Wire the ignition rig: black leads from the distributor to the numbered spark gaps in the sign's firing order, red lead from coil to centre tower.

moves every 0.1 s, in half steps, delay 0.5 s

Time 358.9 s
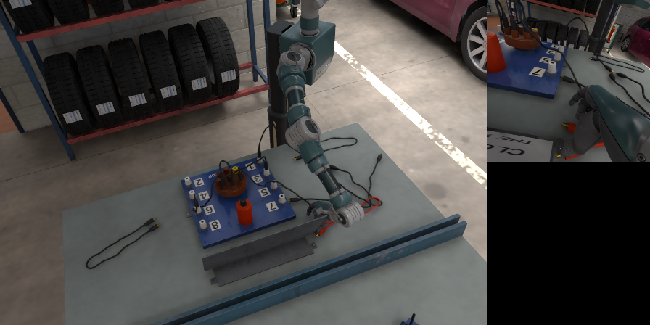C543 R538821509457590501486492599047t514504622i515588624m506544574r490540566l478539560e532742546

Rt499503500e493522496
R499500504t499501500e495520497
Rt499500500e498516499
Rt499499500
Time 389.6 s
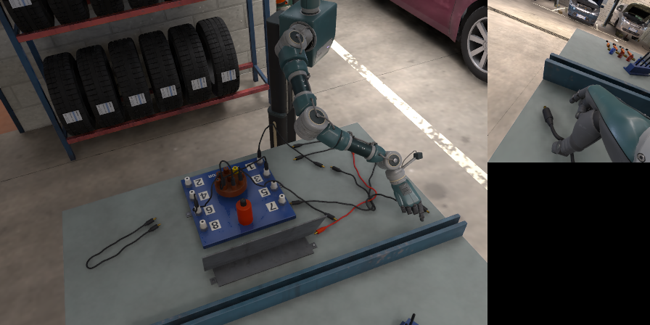C543 R634818516531595507524499403058t515497624i515597626m506544574r490540566l479539559e540735553

R505428534e488468485
R501424535e483464484
R498430532e486470487
R496444524e485478491
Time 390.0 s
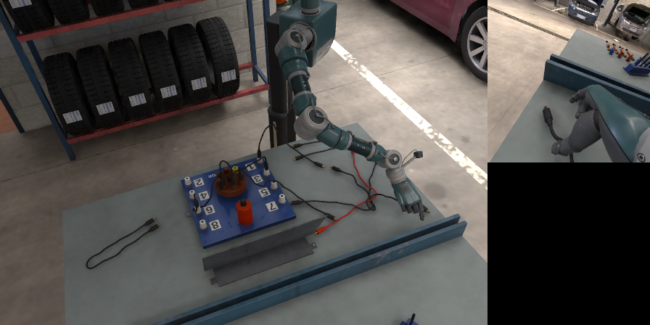C543 R635816517531595507524499403059t515496624i515597626m506544574r490540566l479539559e540735552

R496460517
R497480511
hold
hold
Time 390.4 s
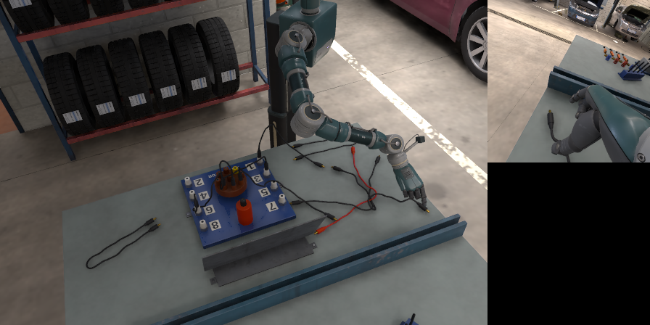C543 R635802523531595506524499403059t515497624i515597626m506544574r490540566l479539559e536729550

hold
hold
R488490503498496499500t500503500i500498500
R476482504495490497500t500507500i500493499
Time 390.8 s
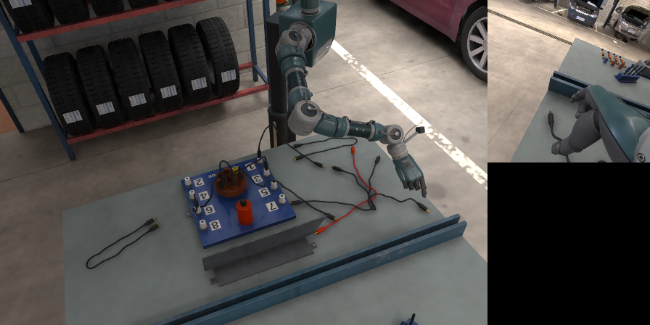C543 R635795525531595507524499403059t515497624i515597626m506544574r490540566l479539559e534726548

R462478505490480494500t500510495i500489493
R458480506488472493500t500511488i500489489
R454482507485466491500t500512483i501488483
R455484509483464492500t501510486i502490488
R453488510483464492500t501512492i501490493
R453488510482464494500t501511497i501490498
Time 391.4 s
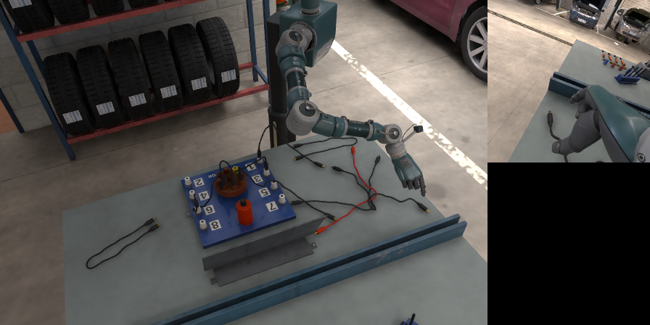C543 R633794525532595506527497404054t515499625i515594626m506544574r490540566l479539559e531725548

R453488510482464494500t500505499i500495500
R455488511482464494500t500501500i501495500
R457490511481464497500t500499500
R457494511481464497500t501500500
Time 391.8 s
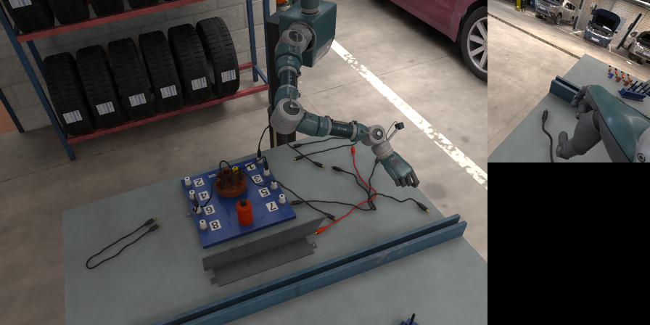C543 R624790526535593504547486413031t516514609i516577609m506544574r490540566l479539559e517721548

R457496511481464499500t501504500i500499500
R457496511481464499500t500501500i500499500
R460496512480464501500t500503499i500496499m500500499r500500499l500500499
R460498512480464501500t500499500i500499500m500500501r499500500l500499500
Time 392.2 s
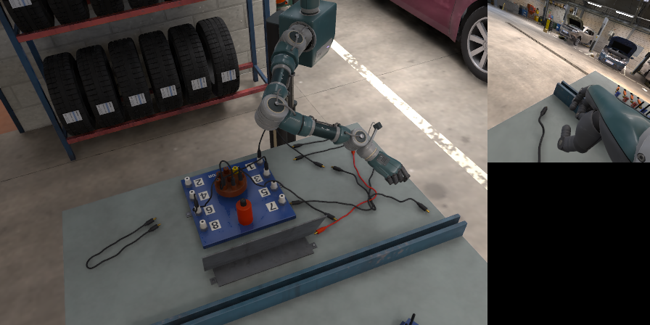C543 R615788527538592501566473429018t516523606i517569608m506544574r490540566l479539559e504717549

R459500510480464503500t500503499i500498499m500500499r500500499l500500499
R459500510481464505500t500501500i500502500m500500501r500500501l500500501
R461500510483464506500
R461502510483464506500
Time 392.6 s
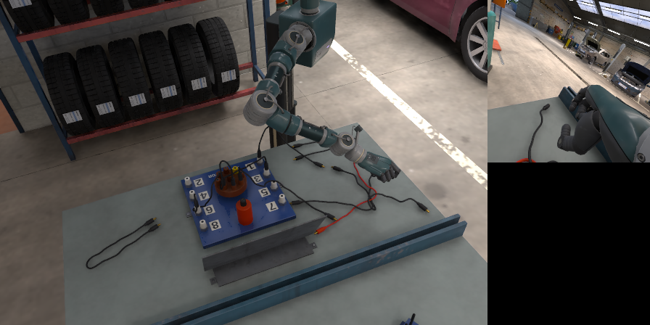C543 R607787529540592498580464452015t517525607i517567608m506544574r490540566l479539559e496714552

R461504508483464506500
R461504510484464508500
R461504510484464510500
R461506510485464512500
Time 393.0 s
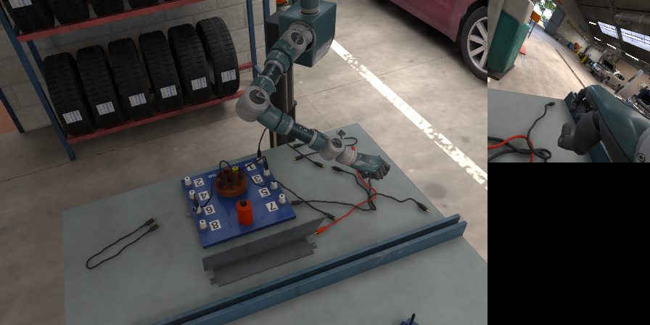C543 R599787530538592494590461480013t517527606i518565607m506544573r490540566l478539559e490711554

R461508508486464512500
R461508508486464512500
R461508508487464514500
R461508510489462515500
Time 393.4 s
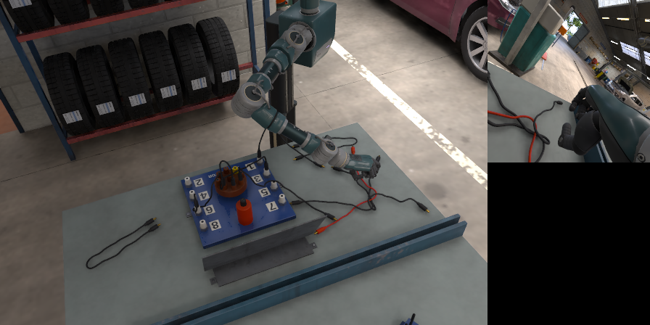C543 R591788532536593492593465507014t517527606i518567607m506544574r490540566l478539560e487708555

R461510508491462515500
R461510508491462515500
R459510508492464517500
R459510508492464518500
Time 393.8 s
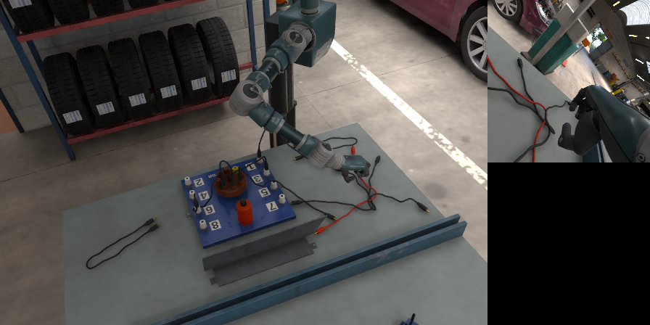C543 R583790533530595491591475534014t517527606i518567607m506544574r490540567l478539560e485706556

R458512506494464518500
R458514506496464517500
R456514507497464519500
R454514507499464521500
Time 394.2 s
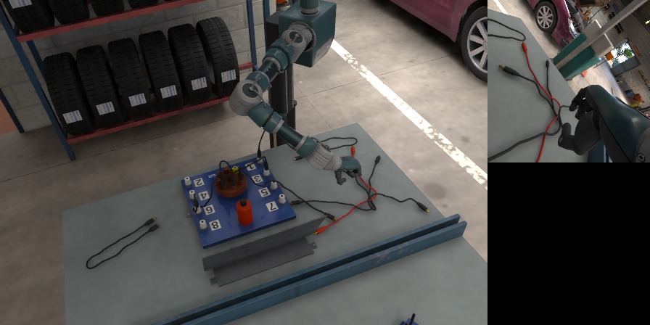C543 R574792534523597490580487558014t517527606i518567607m506544574r490540567l478539560e485706556

R452514506499464521500
R452514506501464520500
R450516507502464522500
R448516507503464522500
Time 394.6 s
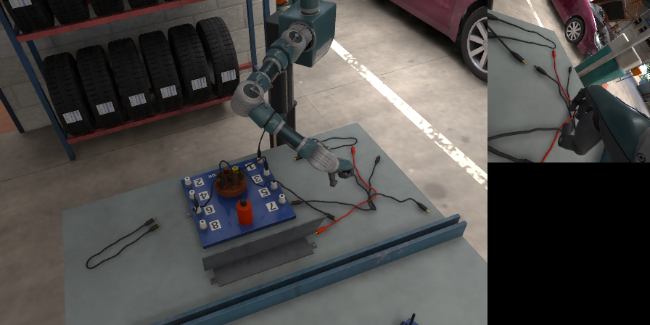C543 R566795535513599491564498577014t517527606i518567607m506544574r490540567l478539560e487707555

R446518506504466524500
R443520504504466524500
R441522505506468523500
R441524505508468525500
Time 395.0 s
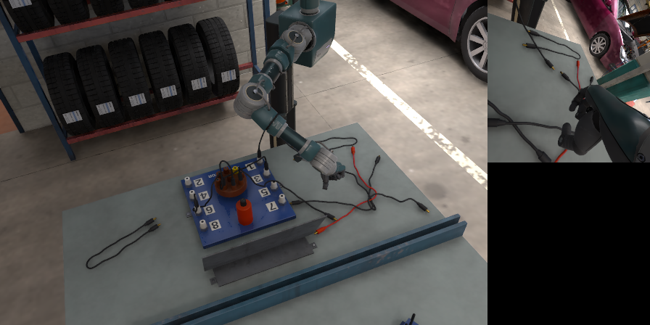C543 R556798536502600492543506590014t517527606i518567607m506544574r490540567l478539560e489708554

R441530505508468525500
R443534504508470525500
R447540503508474523500
R455546503507480519500
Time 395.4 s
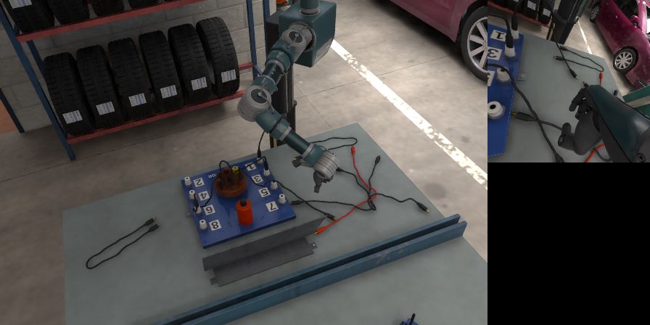C543 R544802536488599493519509598014t517527606i518567607m506544574r490540567l478539560e492710553

R470546504503488512500
R483538504
R493522504
hold
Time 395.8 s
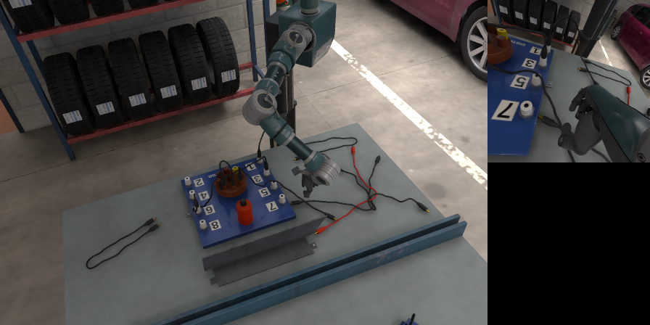C543 R532808537473596495496504600014t517527606i518567607m506544574r490540567l478539560e497714551

hold
hold
hold
R502500500497504497500
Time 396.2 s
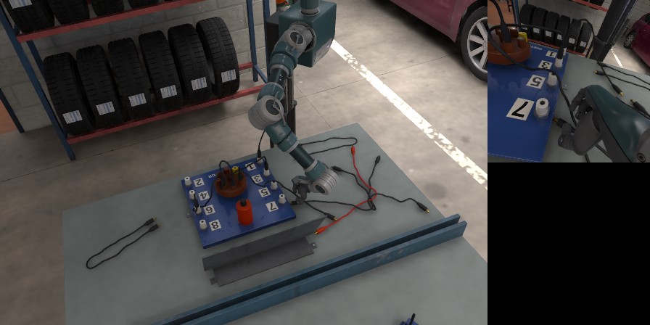C543 R525817537465593495486500599014t517527606i518567607m506544574r490540567l478539560e501719551

R501502496493508496500
R500504492488514495500
R500506492485520491500
R499508494483522490500
R498510499483520492500
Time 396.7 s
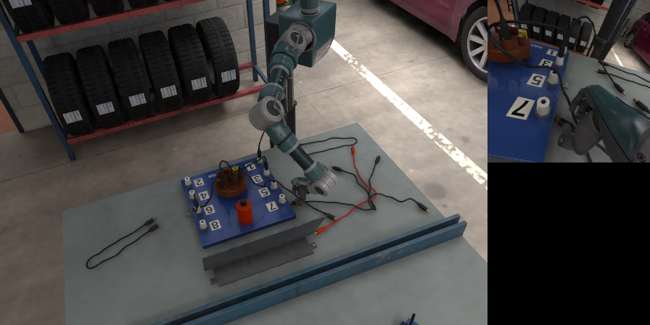C543 R525818537465593495486500599014t517527606i518567607m506544574r490540567l478539560e502720551

R500510502486516493500
R500510502490512494500
R500516502
R499524502
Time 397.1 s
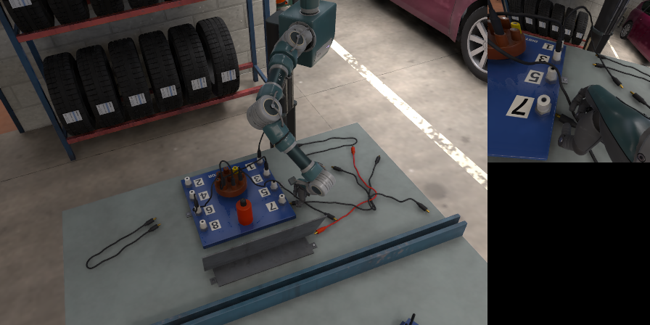C543 R525819535468594491495507600014t517527606i518567607m506544574r490540567l478539560e499719551

R501524504i499500501
R501518504
R501512504
R501512506t500502501i499500503
